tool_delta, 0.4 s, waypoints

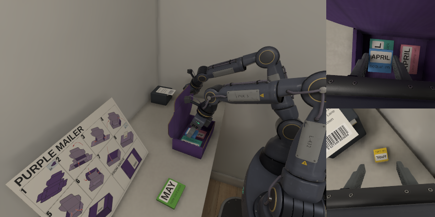R 154 575 1043, -30 85 43, 82 0 58, 66. L 132 541 644, -30 94 16, 46 0 89, 49. Base. Camera 628, 0 54 84, 100 0 0

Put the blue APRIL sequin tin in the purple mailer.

R513502545505500492492 L485501544500500500496
